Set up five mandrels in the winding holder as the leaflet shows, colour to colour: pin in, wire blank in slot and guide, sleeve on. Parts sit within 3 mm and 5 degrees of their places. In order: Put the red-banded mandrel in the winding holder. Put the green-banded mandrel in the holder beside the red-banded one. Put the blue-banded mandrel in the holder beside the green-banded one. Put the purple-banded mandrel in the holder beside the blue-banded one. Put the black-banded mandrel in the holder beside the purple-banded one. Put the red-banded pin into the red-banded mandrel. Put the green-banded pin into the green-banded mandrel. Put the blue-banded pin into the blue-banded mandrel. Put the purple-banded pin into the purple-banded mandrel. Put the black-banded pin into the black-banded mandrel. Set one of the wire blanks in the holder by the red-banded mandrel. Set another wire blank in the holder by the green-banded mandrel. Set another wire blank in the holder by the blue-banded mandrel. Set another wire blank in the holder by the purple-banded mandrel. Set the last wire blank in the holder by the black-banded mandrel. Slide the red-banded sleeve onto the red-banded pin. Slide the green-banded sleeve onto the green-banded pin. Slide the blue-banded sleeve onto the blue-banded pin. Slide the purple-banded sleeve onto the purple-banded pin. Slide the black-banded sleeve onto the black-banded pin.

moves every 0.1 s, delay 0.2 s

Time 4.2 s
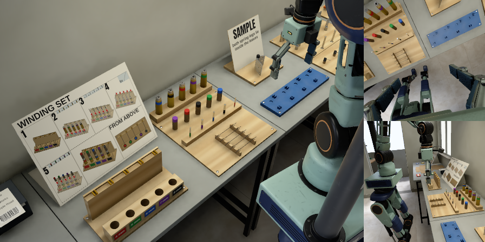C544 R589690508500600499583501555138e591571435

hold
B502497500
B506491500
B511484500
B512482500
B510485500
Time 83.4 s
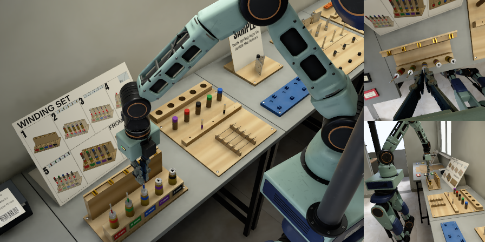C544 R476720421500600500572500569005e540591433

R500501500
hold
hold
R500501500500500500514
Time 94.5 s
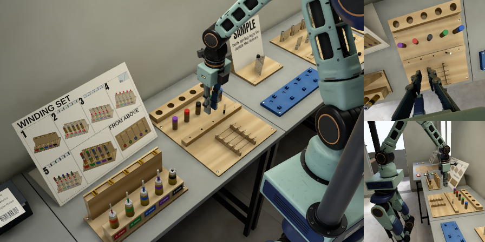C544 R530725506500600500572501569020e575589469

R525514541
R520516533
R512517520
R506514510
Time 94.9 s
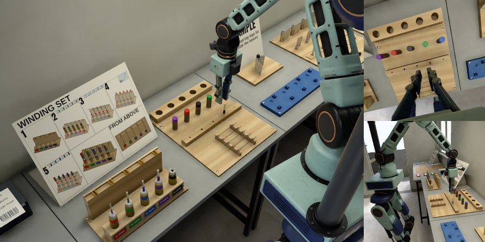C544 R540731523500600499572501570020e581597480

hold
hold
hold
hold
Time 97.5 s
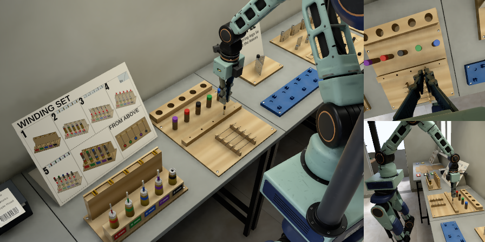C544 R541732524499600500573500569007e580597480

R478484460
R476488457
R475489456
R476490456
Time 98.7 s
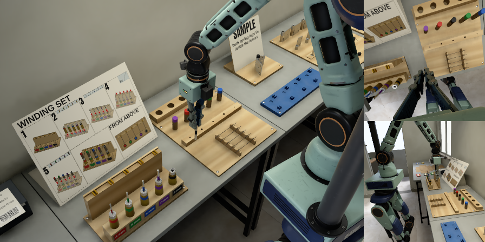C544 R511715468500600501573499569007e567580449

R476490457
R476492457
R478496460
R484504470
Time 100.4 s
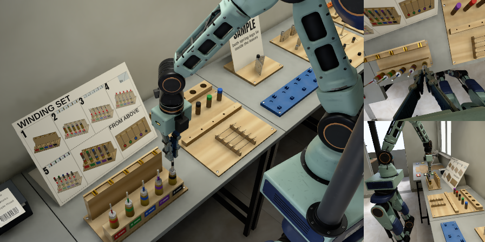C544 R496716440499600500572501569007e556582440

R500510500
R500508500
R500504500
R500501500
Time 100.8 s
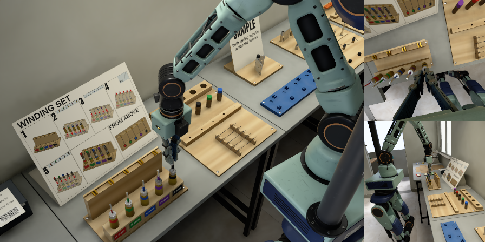C544 R496720440500600500572500569007e553583441

R500501500
hold
hold
R500501500500500500513
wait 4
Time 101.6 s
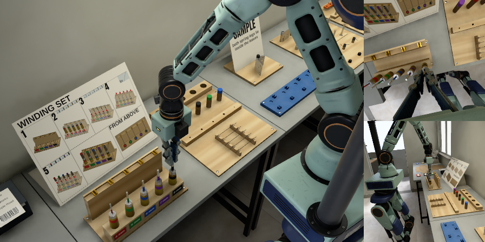C544 R496721440499600500572501569007e553583441

hold
hold
hold
R500493500
R500482500
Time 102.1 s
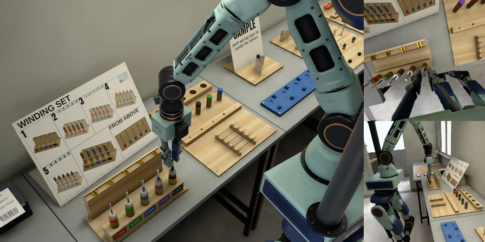C544 R496721440499600500572501569020e553584441

R503478504500497500500
R507482510500492500500
R511492516500487500500
R513501519500484499500
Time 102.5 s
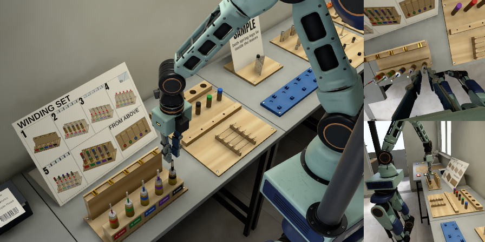C544 R497714441499600500569501572020e559580440

R514508520500483499500e507503517
R513511520500483500500
R514512520500482500500
R514513519500482500500
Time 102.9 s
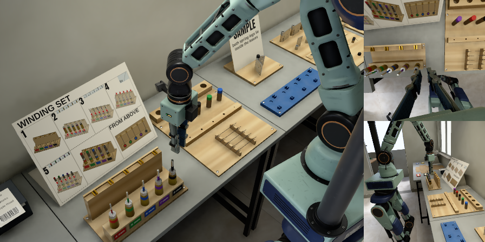C544 R502715450500600500550501586020e563580447

R513513519501482500500
R513512519501482500500
R514512519500483499500
R514512519500483499500
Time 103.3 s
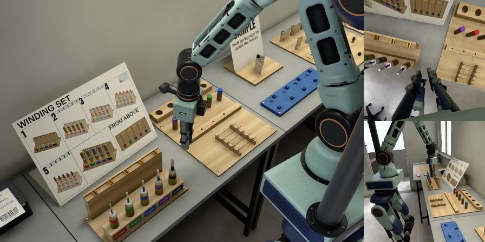C544 R508720458499600500524501597020e565583453

R513512520501482500500
R513512519501483500500
R514513519501483500500
R514512520500482500500
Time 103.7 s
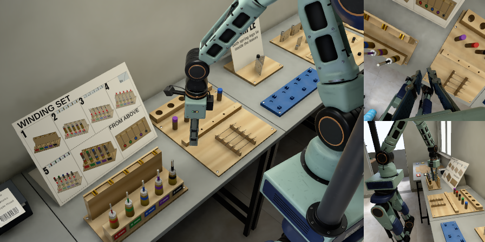C544 R514726467500600500497500600020e567586461

R513512519500482500500
R513512520501483500500
R513512519501483500500
R514512519500482499500
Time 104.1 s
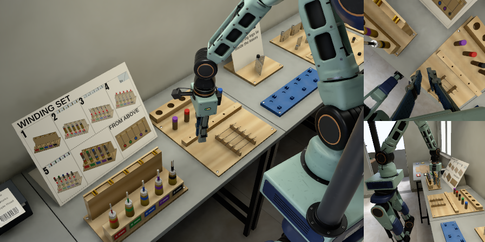C544 R520731475499600499470501596020e570590468

R514512519500483499500
R513513518501483500500
R513514518501483500500
R512516518500485500500
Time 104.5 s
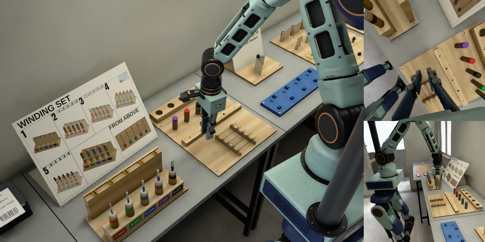C544 R526737484500600499446501584020e575595476

R511518516500490500500
R508519512501496500500
R505515507501499500500
hold
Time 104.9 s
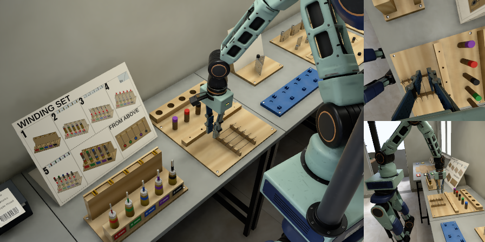C544 R531744491500600499431501572020e576601482

hold
hold
R500500500
R500503500500500500492
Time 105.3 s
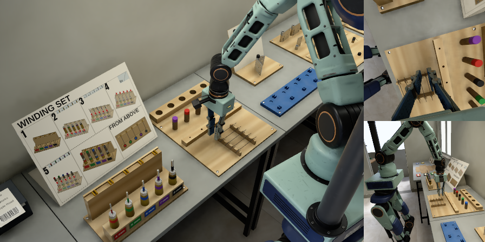C544 R532747492500600500431500572020e576602483

R499508499e497506504
R499511499e495508505
R500511499e494507504
R500508500e495505502
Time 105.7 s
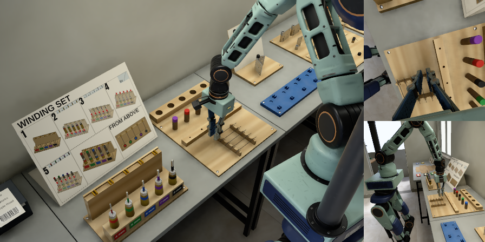C544 R531749492500600500431500572012e575604484

R500506500e496504501
Re498502500
hold
R500500500
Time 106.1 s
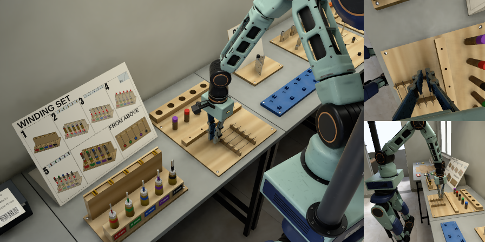C544 R531753492500600500431500572012e573606485

hold
hold
R500500500500500500488
hold
hold
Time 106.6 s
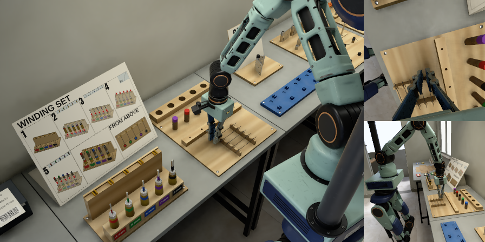C544 R531753492500600500431500572011e573606485

hold
hold
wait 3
R500490500
R499479499
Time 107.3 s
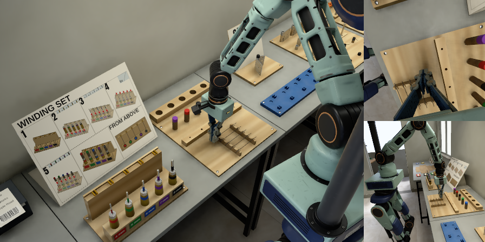C544 R531753492500600500431500572000e573606485

R497468495500495500500
R493460489500489500500
R486460481500485500500
R480464473499483499500
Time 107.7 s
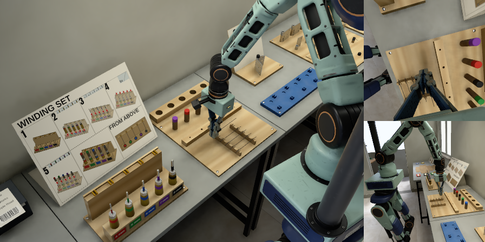C544 R530742490500600500427499568000e579597479

R476470467499483499500
R474475463499482500500
R472480461499482500500e491495491
R472483462499483500500e488498494
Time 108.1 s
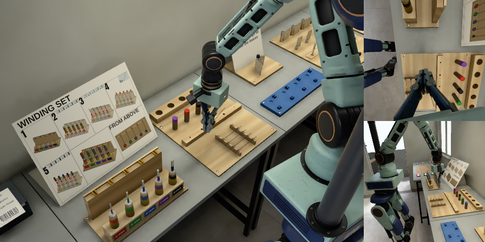C544 R522727478500600500412500547000e579590472

R471484461499482500500e485499493
R471485460500482500500e482501493
R471487459500483500500
R470488460499483500500
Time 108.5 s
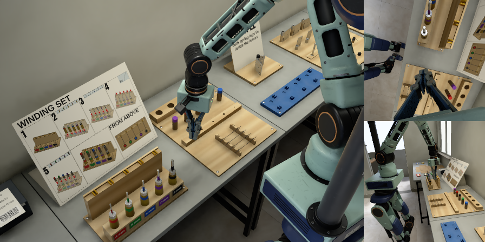C544 R509719461500600500402500521000e572589468

R470489460499482500500
R470490459500482500500
R471491459500483501500
R471492459499483501500
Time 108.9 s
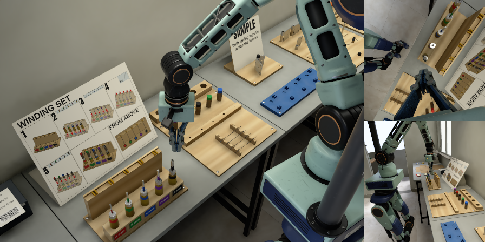C544 R497714443501600500400501494000e561592465

R471494459499483500500
R470496458500482500500
R469500458500482501500
R470504459500483501500e467522487
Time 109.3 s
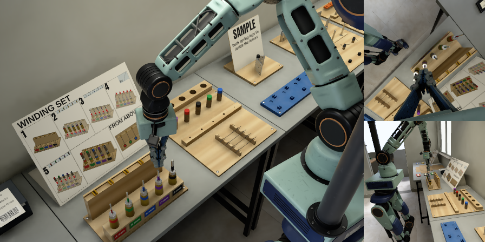C544 R484710424501600500405501468000e548597460

R472511462500483501500
R473518464500483501500
R477528469499484501500
R484535477499487501500
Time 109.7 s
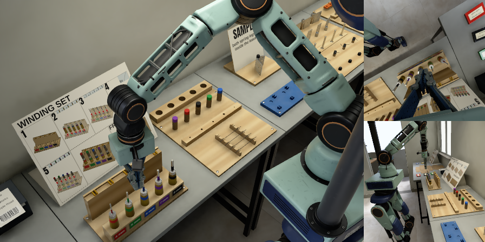C544 R471714406501600500418501443000e533608452

R491532488500492501500
R496523495
R500512499
hold
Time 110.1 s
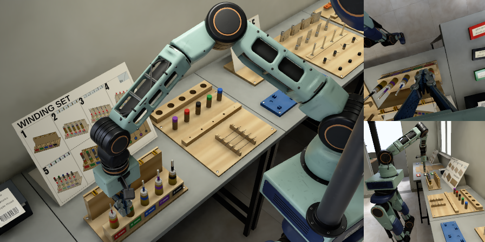C544 R465727398501600500428501431000e524618448

hold
hold
R494501499
R490502498
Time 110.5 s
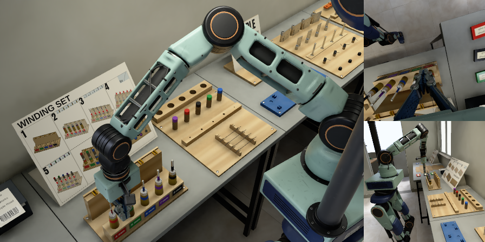C544 R465729397500600500428500431000e524618448

R491504498
R495504498
R498504499
R499504500
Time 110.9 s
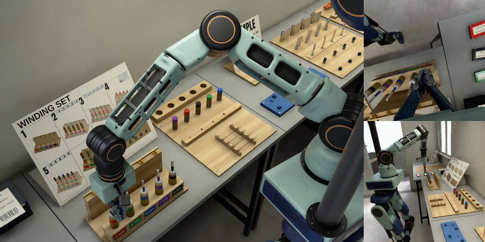C544 R462730397501600500428500431000e522620446

R499503500499500500500
R500503500
R500502500
R500502500
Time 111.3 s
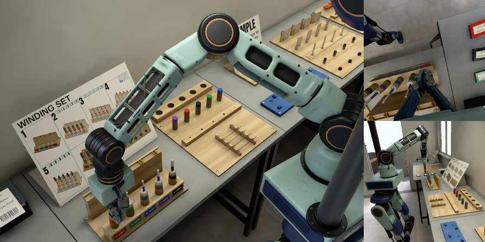C544 R461731396501600499428500431000e522621446

hold
hold
hold
R500500500500500500510
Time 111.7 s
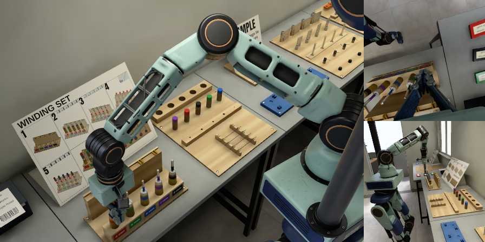C544 R461732396500600499428500431000e521622446

R500500500500500500506
hold
hold
hold
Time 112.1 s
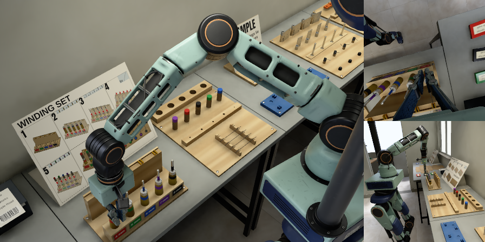C544 R461732396500600499428500431012e521622446

hold
R500488500
R503477500500501500500
R514476504500506500500e513481508
R527481509500511500500e519476512
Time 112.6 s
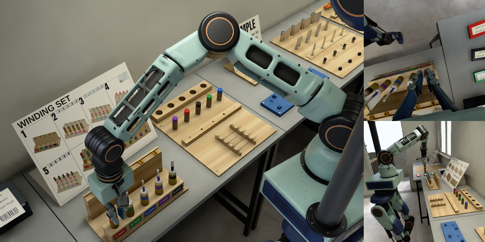C544 R462727396500600499427500431012e523618447

R537491514500515500500e524473514
R541501518500517499500
R541507522500518499500
R540509524500518499500
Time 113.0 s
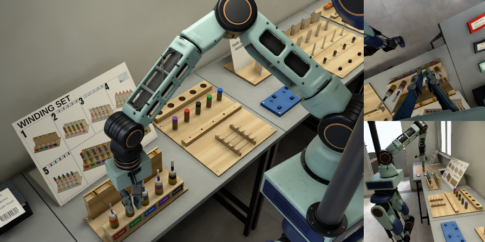C544 R476723402500600499415499448012e533607452

R538508526500517499500
R536508529500517499500
R535508531500518499500
R533508532500518499500
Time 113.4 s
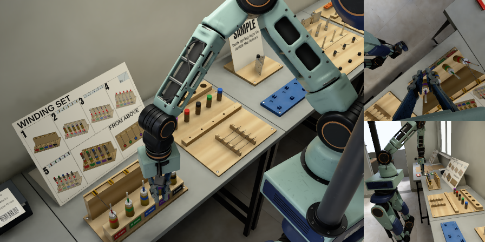C544 R493726414500600500404500473012e544598456

R532509535500517499500e523490510
R529509536500517499500e522492511
R528508537500518500500e521492509
R527508538501518500500e520493508
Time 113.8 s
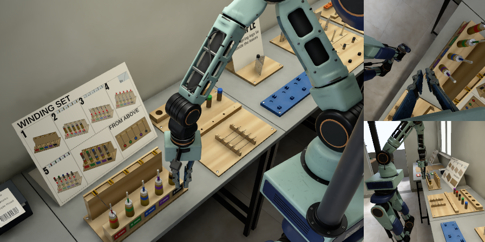C544 R507730429500600499400500500012e554593461

R526508539501517499500e519496509
R524508540500517499500e519497510
R523508540500517500500e517498510
R522508541501517500500e517500511
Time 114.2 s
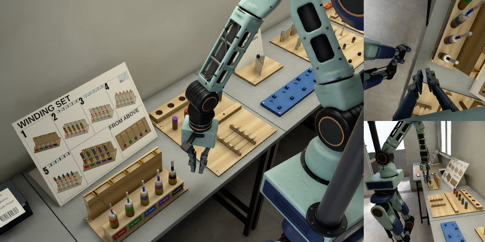C544 R518734446500600499404501527012e563591465

R520508542501517500500e516503512
R519508543500518499500e516504513
R519508543500518499500e515505513
R518509542501517500500e515507514
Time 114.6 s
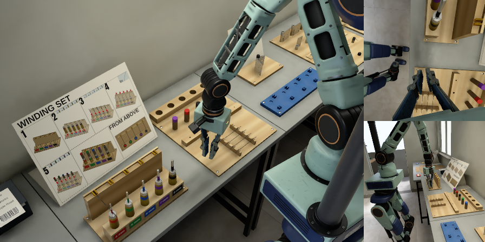C544 R527737465500600499415501552012e571592471

R516511542501516500500
R515514540501514500500
R511516529501508500500
R506515515
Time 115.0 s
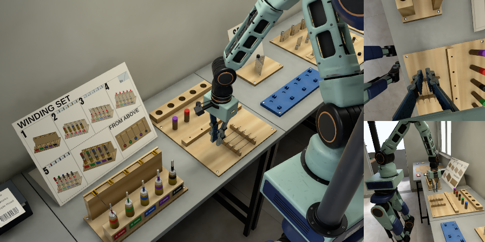C544 R534743484500600499430501571012e577596478

R502509506
hold
hold
hold
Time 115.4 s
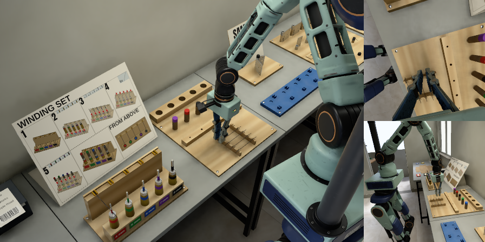C544 R536747488500600500431500572012e577599481

hold
R500506501
R500511501
R499513500
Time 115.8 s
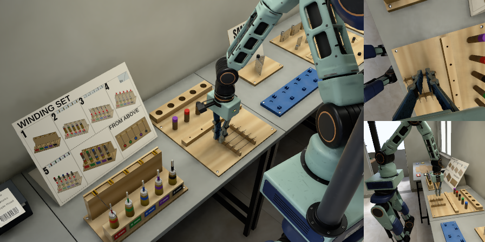C544 R536748488500600500431500572012e576600481

R499510500
R500507500500499500500
R500505500
hold
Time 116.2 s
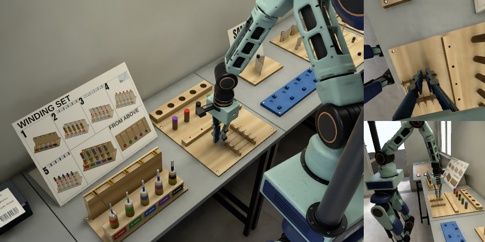C544 R536752488500600500431500572012e573603483

hold
hold
R500500500500500500488
hold
hold
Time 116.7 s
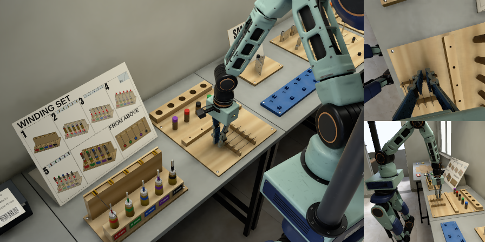C544 R535753488500600500430500572012e573603483

hold
hold
hold
R500490500
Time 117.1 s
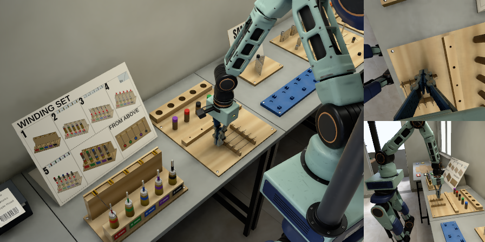C544 R535753488500600500430500572000e573604483

R500479499
R500470492500495500500
R497466484500489500500
R494468475500485500500
